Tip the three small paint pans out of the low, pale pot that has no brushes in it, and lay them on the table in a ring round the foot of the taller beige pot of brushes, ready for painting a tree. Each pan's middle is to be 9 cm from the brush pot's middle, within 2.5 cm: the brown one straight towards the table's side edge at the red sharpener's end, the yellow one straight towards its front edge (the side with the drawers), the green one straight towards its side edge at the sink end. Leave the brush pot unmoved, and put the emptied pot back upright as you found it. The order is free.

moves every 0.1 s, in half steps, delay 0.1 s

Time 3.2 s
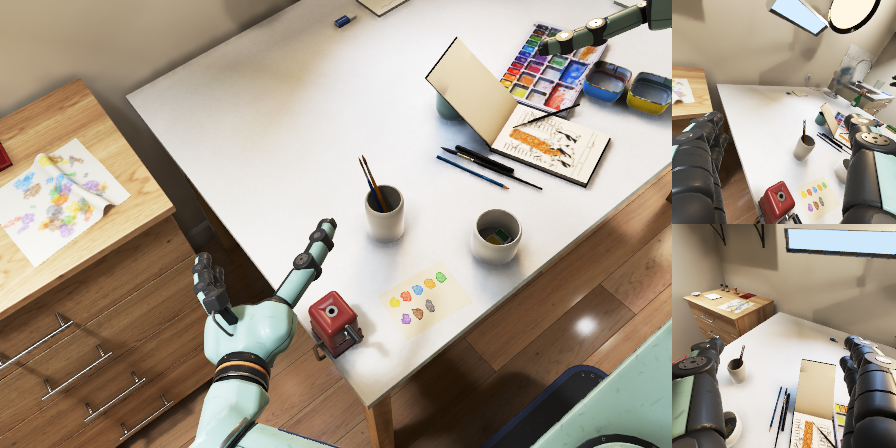C557 R571639432413533537539501592153t500408677i515590678m485590678e686584344 L459658345501526597594466508152t500592677i515409678m485409678e524587250

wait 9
R500502500
R500512496500496500500t500504500i500497500m500497500
R500524492500490498500t500507500i500493500m500493500
R503546486498482496500t500510500i500490500m500490500
R503568480498476494500t500510500i500490500m500490500
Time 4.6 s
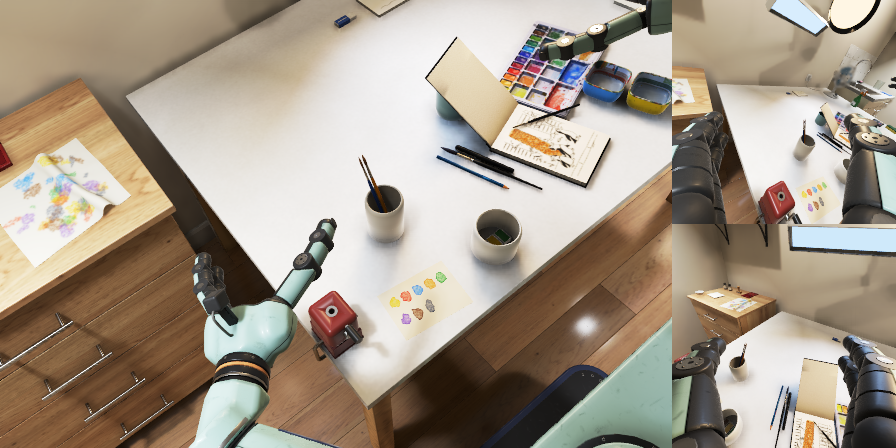C557 R571642431412533534536501593152t500412677i515586679m485586679e686584346 L459658345501526597594466508152t500592677i515409678m485409678e524587250

R503586476498470494500t500509500i500490500m500490500
R503598472498464492500t500506499i500496499m500496499
R503604468498462492500t500499499i500497499m500497499
R503604468498462494500t500499500
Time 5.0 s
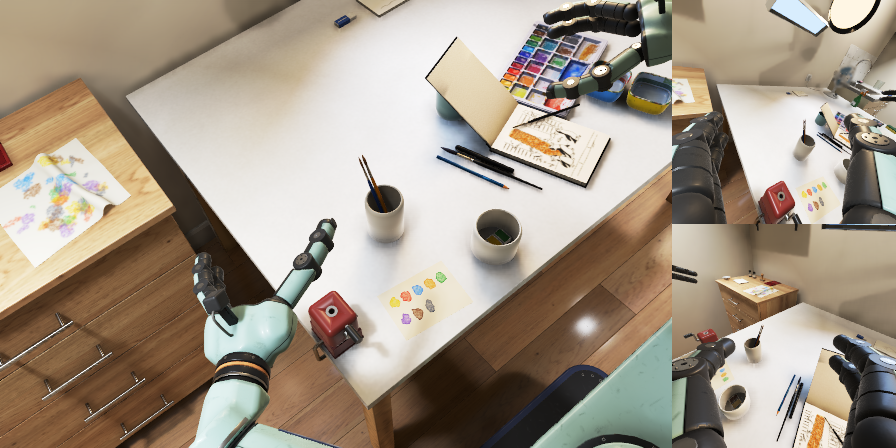C557 R572656426409537517519501598129t500423677i515575679m485575679e681584357 L459658345501526597594466508152t500592677i515409678m485409678e524587250

R503602470496462498500t500501500i500499500m500499500
R501602470496462502500t500505501i500496501m500496501
R501604472498464506500t500503500i500500501m500500501
R501602470498466510500t500501500
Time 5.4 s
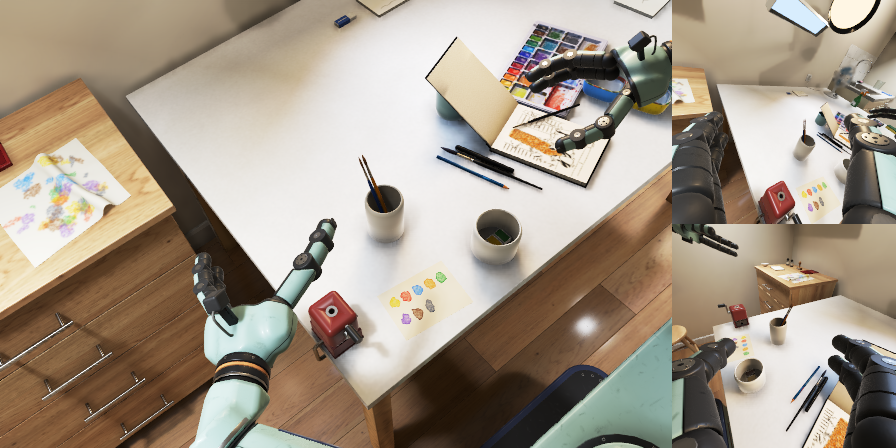C557 R572681418409539488487502599126t500425677i515573678m485573678e671589377 L459658345501526597594466508152t500592677i515409678m485409678e524587250

R501598470497466512500i500501500m500501500
R501596472497466512500
R497596472498470510500
R491594470498474510500
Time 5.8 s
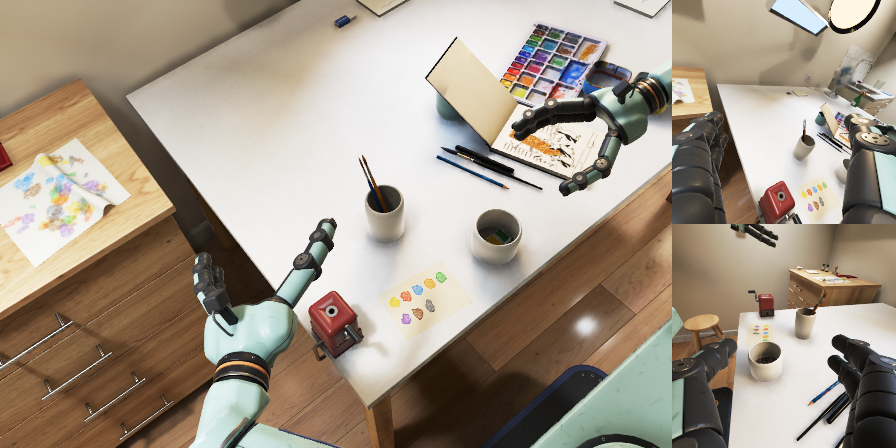C557 R573703411412531464462501593125t500426677i515573679m485573679e662604401 L459658345501526597594466508152t500592677i515409678m485409678e524587250

R485584471498480506500
R481570477498488504500
R481550483500494502500
R484530489
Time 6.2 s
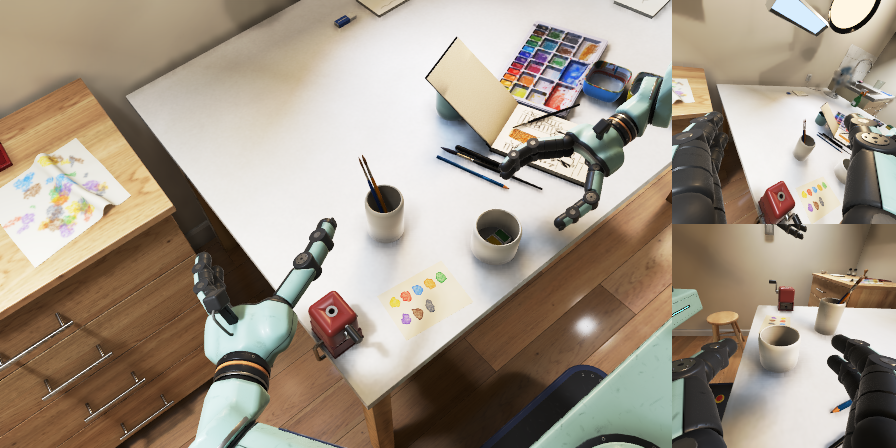C557 R570721405417525450448500586124t500426677i515572679m485572679e655622417 L459658345501526597594466508152t500592677i515409678m485409678e524587250

R492514494
hold
hold
hold
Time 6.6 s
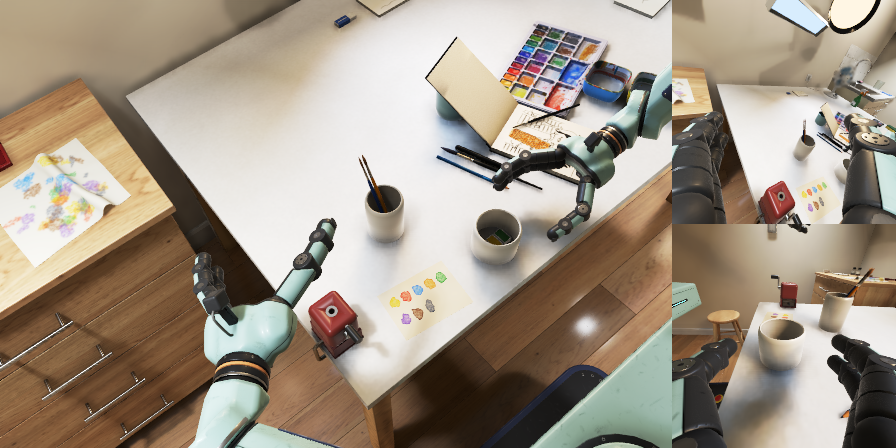C557 R568725403418525449448500585124t500426677i515572679m485572679e653625419 L459658345501526597594466508152t500592677i515409678m485409678e524587250

R494502498t500501500
R490508494t500504500i500497500m500497500
R482514489t500505500i500494500m500494500
R475518485i500496500m500496500
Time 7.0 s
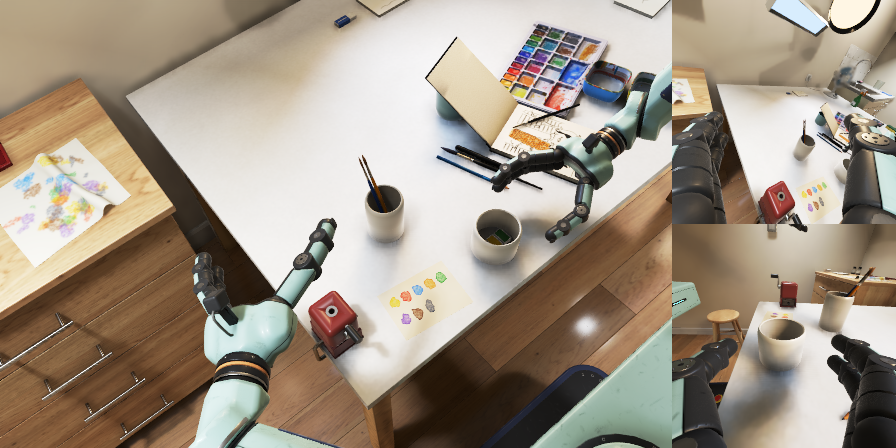C557 R567726402418526449448500585123t500427677i515572679m485572679e652626420 L459658345501526597594466508152t500592677i515409678m485409678e524587250

R469522481i500496500m500496500
R467524478t500502500i500496500m500496500
R467522478t500502500
R467520478t500503500i500497500m500497500
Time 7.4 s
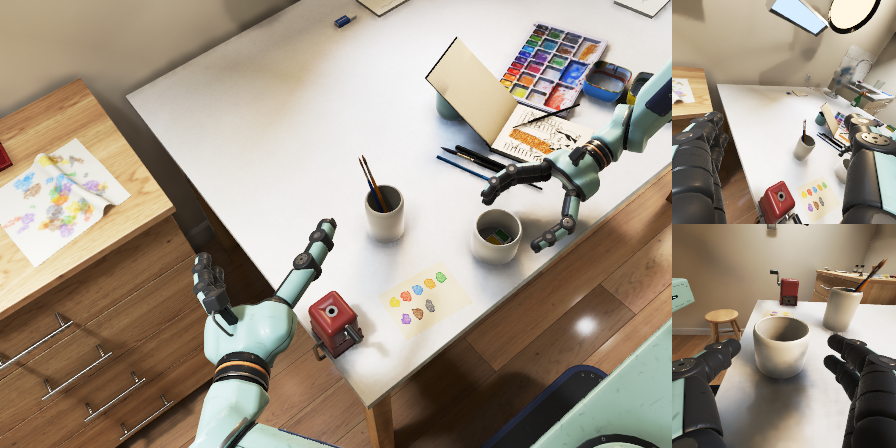C557 R561731398418525449448500585113t500431677i515566678m485566678e648630422 L459658345501526597594466508152t500592677i515409678m485409678e524587250

R471516483t500499500i500501500m500501500
R477510487t500506500i500495500m500495500
R484506491t500501500i500499500m500499500
R490504494t500502500
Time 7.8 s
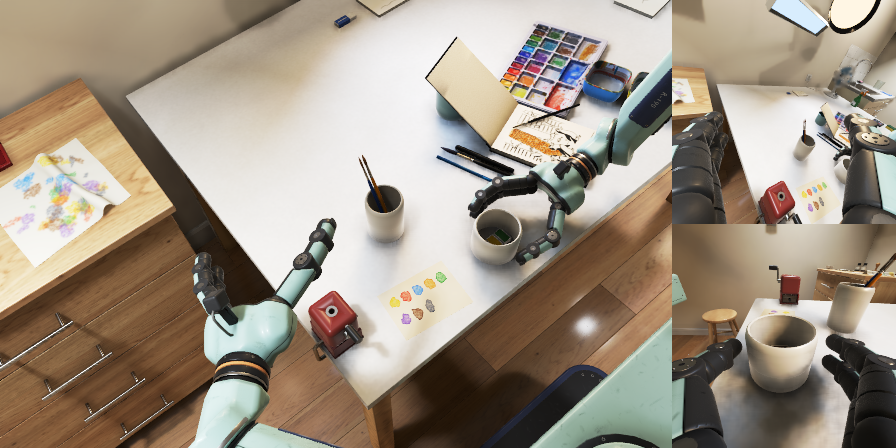C557 R555734395418525449448500585110t500432677i515565678m485565678e643634423 L459658345501526597594466508152t500592677i515409678m485409678e524587250

hold
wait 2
R500500500t500502500i500497500m500497500
Rt500504500i500496500m500496500
hold
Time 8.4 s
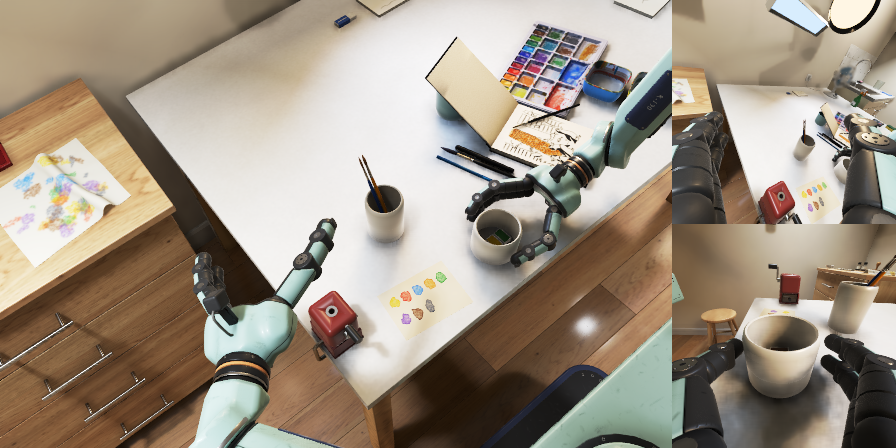C557 R553735394418526450448500585106t500435677i515563678m485563678e642634423 L459658345501526597594466508152t500592677i515409678m485409678e524587250

Rt500504500i500496500m500496500
Ri500496500m500496500
Rt500502500i500496500m500496500
Rt500503500i500496500m500496500
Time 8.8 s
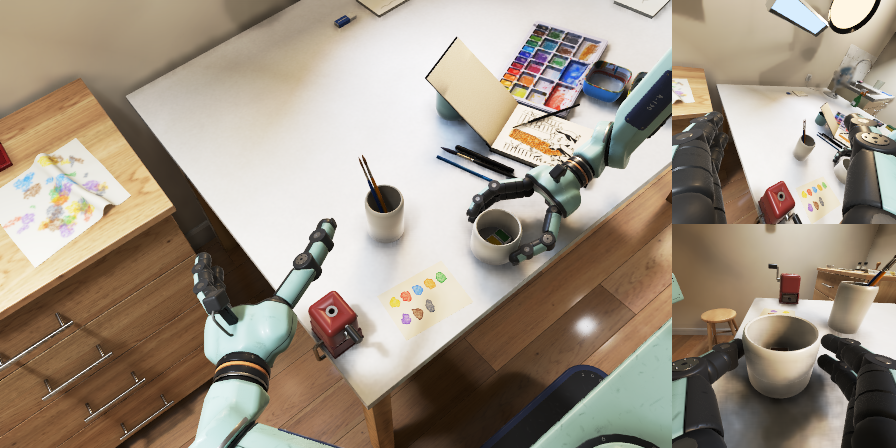C557 R553735394418526450448500585096t500440677i515558678m485558678e642634423 L459658345501526597594466508152t500592677i515409678m485409678e524587250

Rt500503500i500496500m500496500
Rt500503500i500495500m500495500
Rt500498500i500495500m500495500
Ri500495500m500495500
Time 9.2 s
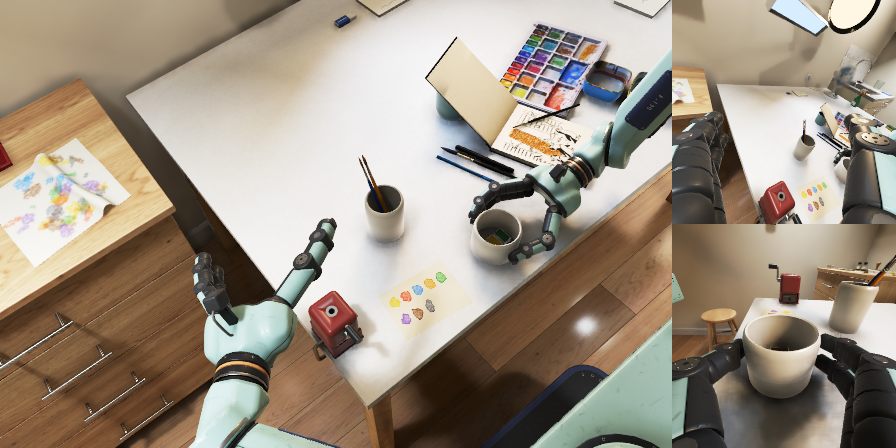C557 R553735394418526450448500585088t500442677i515552678m485552678e642634423 L459658345501526597594466508152t500592677i515409678m485409678e524587250

Ri500495500m500495500
Ri500495498m500495498
Ri500495496m500500499
Ri500495494m500501500
Rt500503500i500499501m500497500
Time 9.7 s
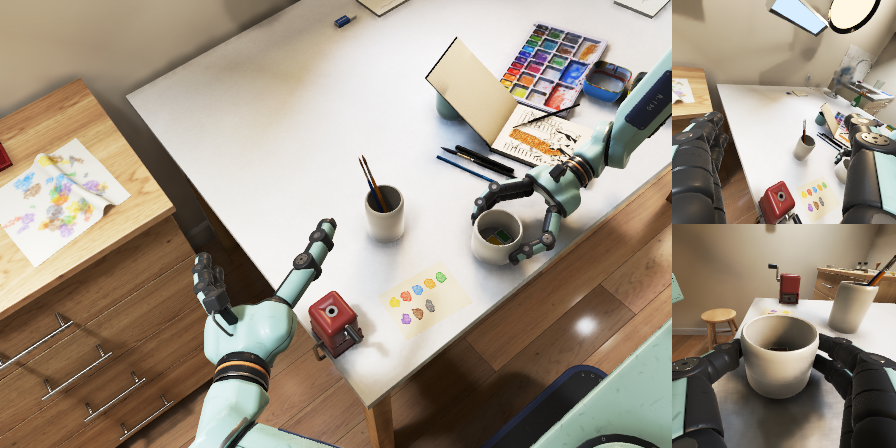C557 R553735394418526450448500585085t500439677i515546677m485547677e642634423 L459658345501526597594466508152t500592677i515409678m485409678e524587250

Rt500508500i500497503m500493500
Rt500512500i500494503m500491499
Rt500512500i500492500m500492499
Ri500492498m500491498
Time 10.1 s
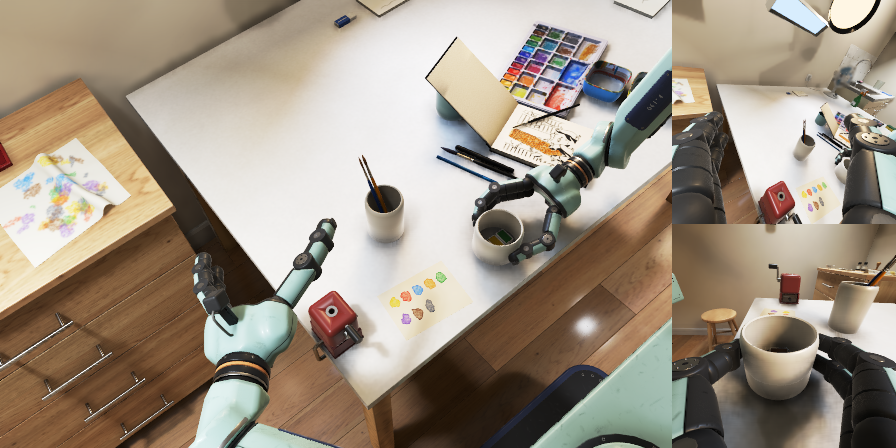C557 R553735394418526450448500585083t500441677i515545677m485546678e642634423 L459658345501526597594466508152t500592677i515409678m485409678e524587250

hold
hold
R500496500
R500490500498500498500
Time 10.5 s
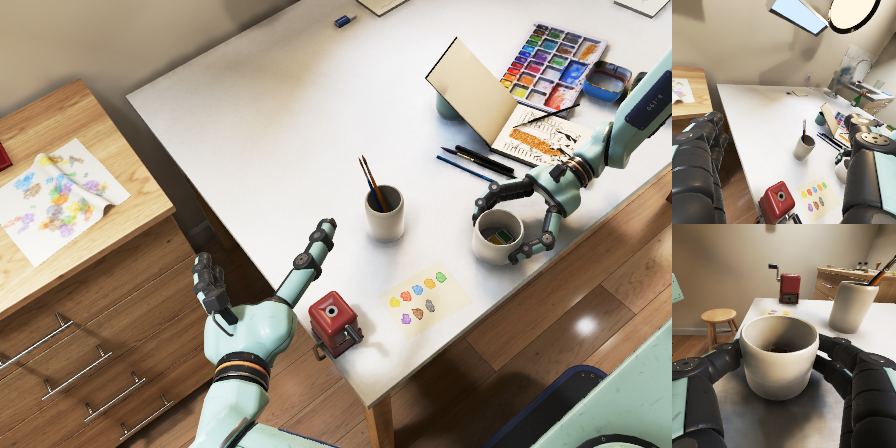C557 R553735394418526450448500585081t500441677i515545677m485546677e642634423 L459658345501526597594466508152t500592677i515409678m485409678e524587250

R498480502488500491500
R494474504479500485500
R490470508467500476500
R487468511457498470500
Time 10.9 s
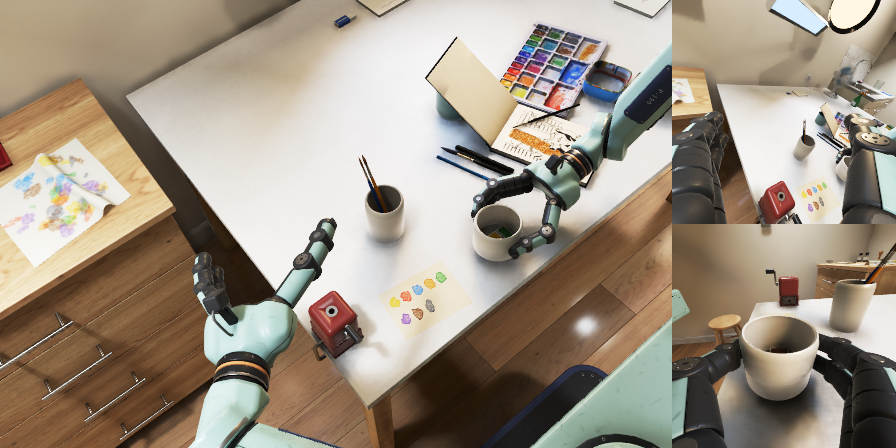C557 R552731394420527447449514585081t500441677i515545677m485546677e641631421 L459658345501526597594466508152t500592677i515409678m485409678e524587250

R485472513452498464500
R485480513448498458500
R483486511448500456500e445500485
R483492513450500454500
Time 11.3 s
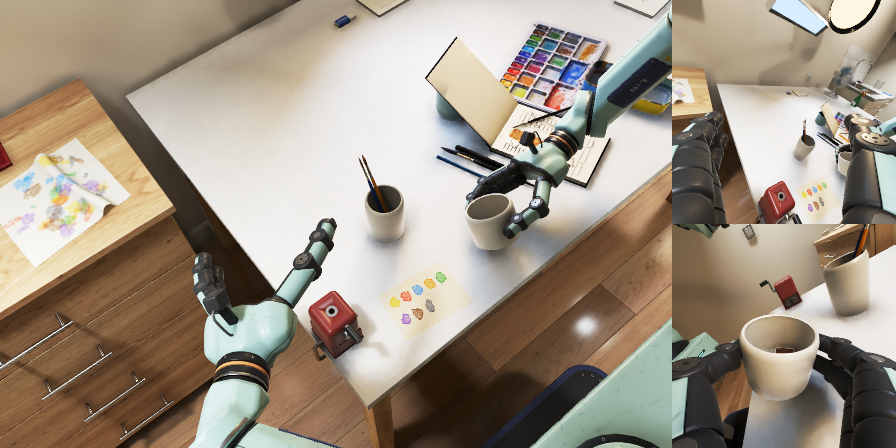C557 R550726397428527436458557571081t500442677i515545677m485546677e633627418 L459658345501526597594466508152t500592677i515409678m485409678e524587250

R483496513452500454500
R485500513454500452500
R483502511456500450500
R483504511458500448500
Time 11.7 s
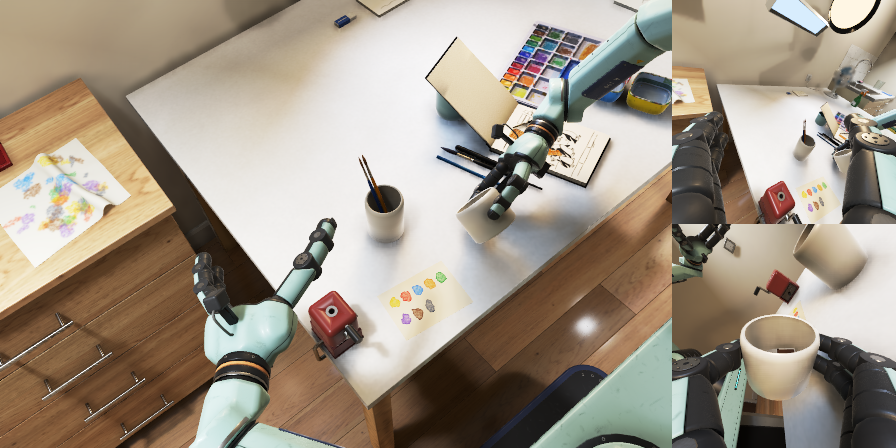C557 R547725400438527426485588544081t500442677i515545677m485546677e621630416 L459658345501526597594466508152t500592677i515409678m485409678e524587249

R485504511460500448500
R487502511462502448500
R488502509468504452500
R490500508474504459500
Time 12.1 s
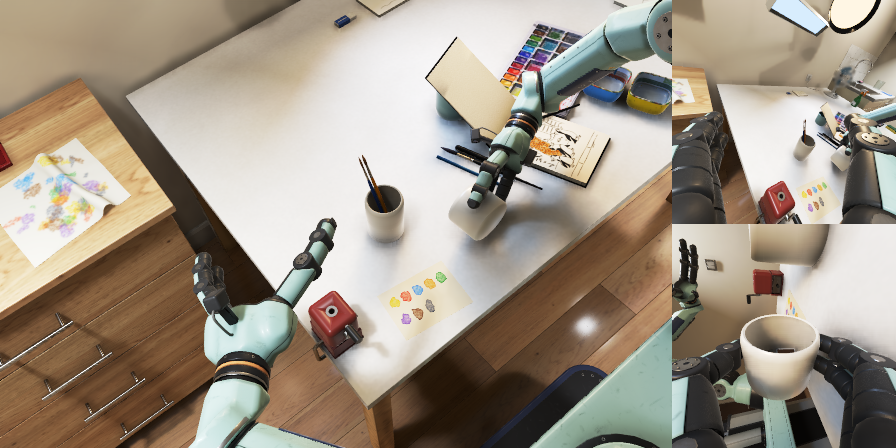C557 R544726402448527419523596517081t500442677i515545676m485546677e611636414 L459658345501526597594466508152t500592677i515409678m485409678e524587249

R492500506479506469500e470514491
R494500508483506475500
R494500506487506479500
R494500506489506483500
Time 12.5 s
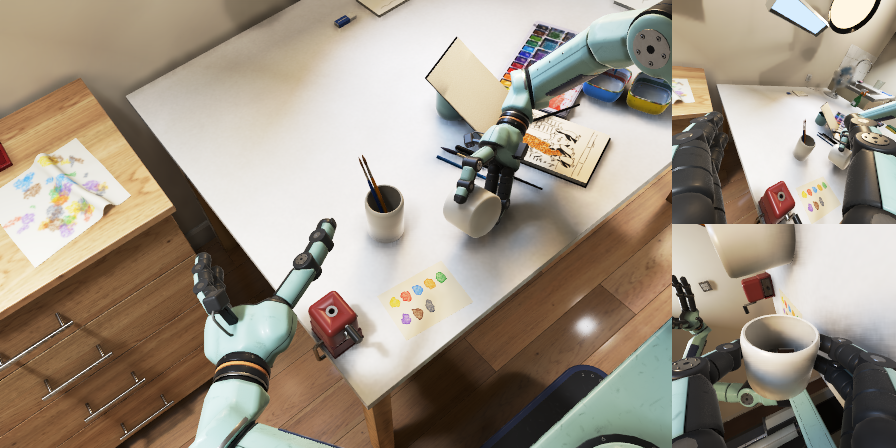C557 R542726403451526417545589502081t500442677i515545676m485546677e605639413 L459658345501526597594466508152t500592677i515409678m485409678e524587250

R494502506489506483500
R494502508491506482500
R494498508491506482500
R496498506489506483500
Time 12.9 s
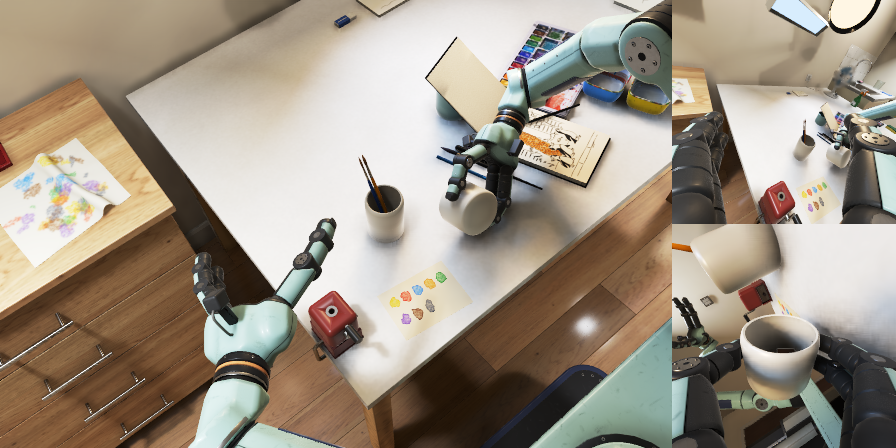C557 R540727405451526417556582493081t500442677i515545676m485546677e602641412 L459658345501526597594466508152t500592677i515409678m485409678e524587250

R496500506489506483500
R496500508489506481500
R496498508489506481500
R498498506489506483500
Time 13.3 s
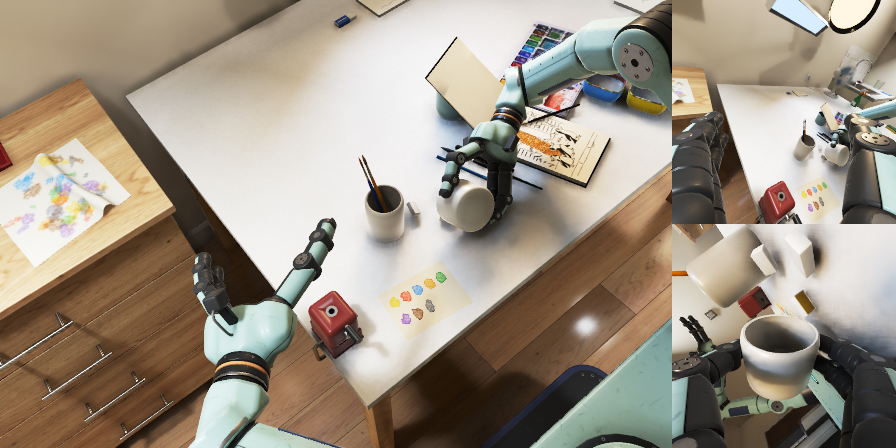C557 R539727406451526417566573483081t500442677i515545676m485546677e600642411 L459658345501526597594466508152t500592677i515409678m485409678e524587250

R498498506491504486500
R498500506493504486500
R498500504494504490500
R498498502496502494500
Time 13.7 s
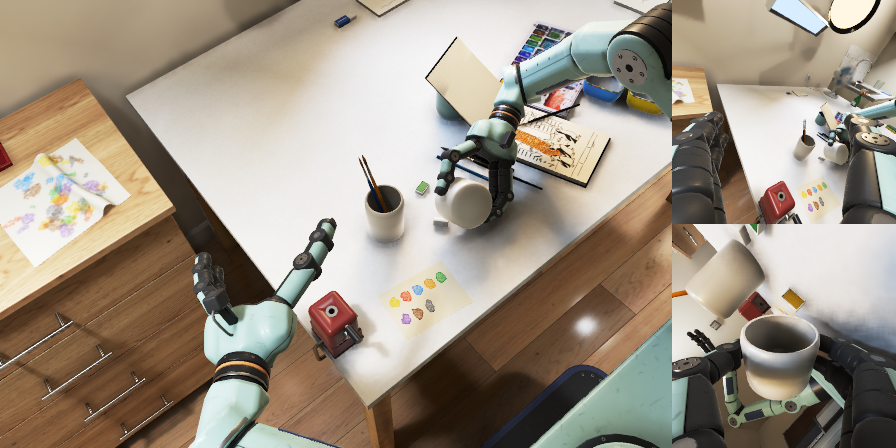C557 R539727408451526417573564476081t500442677i515545676m485546677e599643411 L459658345501526597594466508152t500592677i515409678m485409678e524587250

hold
hold
hold
R502498498504498506500
R504496494509496516500
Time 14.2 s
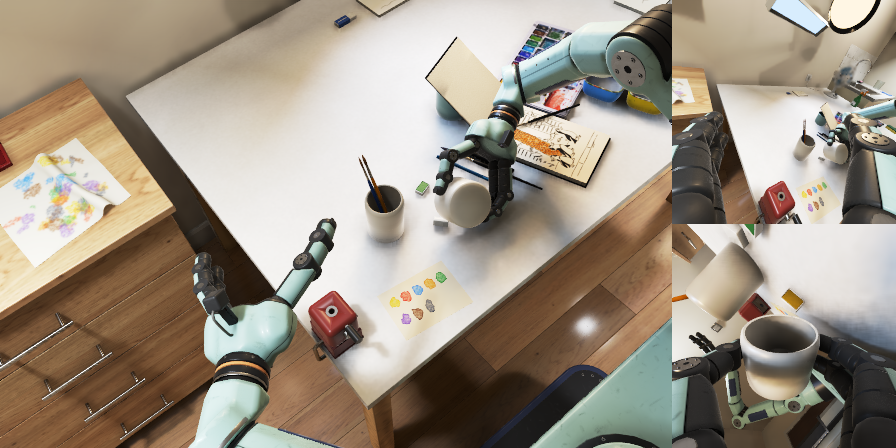C557 R539726408451526417574562476081t500442677i515545676m485546677e598644410 L459658345501526597594466508152t500592677i515409678m485409678e524587250

R509492488517492529500
R513488485524488539500
R515486483530484549500
R517486481535484558500
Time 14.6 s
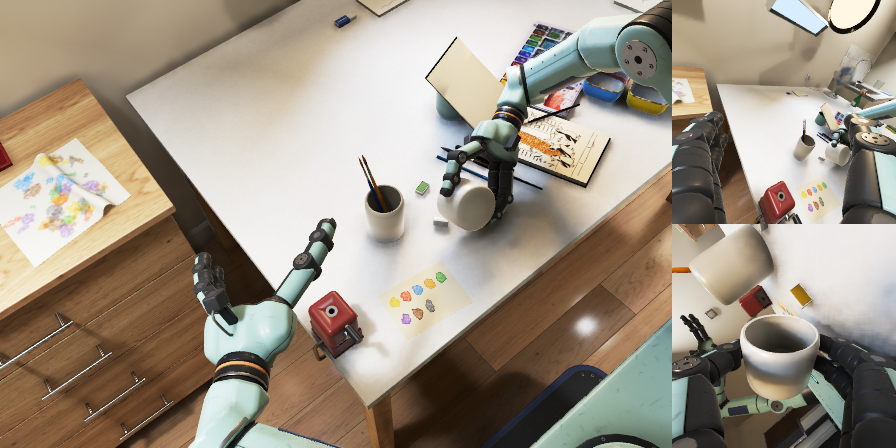C557 R540725406450526417561578488081t500442677i515545676m485546677e602640411 L459658345501526597594466508152t500592677i515409678m485409678e523587250

R517488483537486560500e538470508
R517490485539490560500e540470506
R515492487541494560500
R517494487543496558500
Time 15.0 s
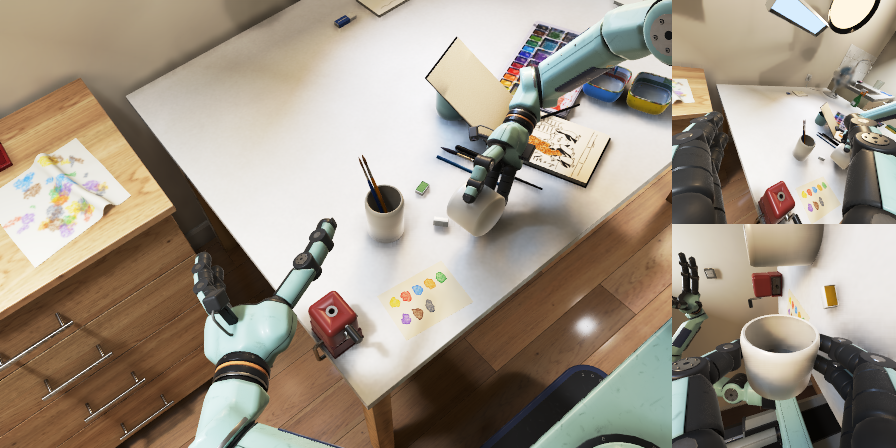C557 R543723402447526419521596517081t500442677i515545676m485546677e610634413 L459658345501526597594466508152t500592677i515409678m485409678e523587250

R517492487545498556500
R517494487546500554500
R519496487548500554500
R519500487550500552500
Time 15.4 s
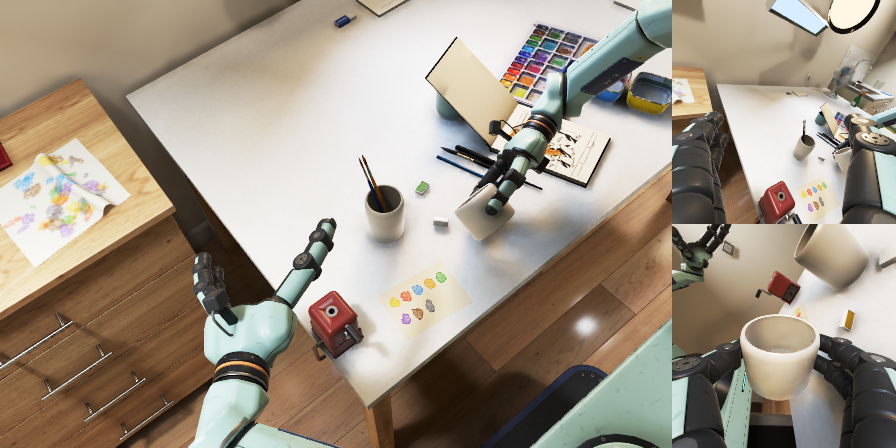C557 R546722399436527428481585549081t500442677i515545676m485546677e622627415 L459658345501525597594466508152t500592677i515409678m485409678e523587250

R517506487552500548500e546486506
R515514487552500544500e542494508
R515522489550500542500e539506514
R512528491550500540500
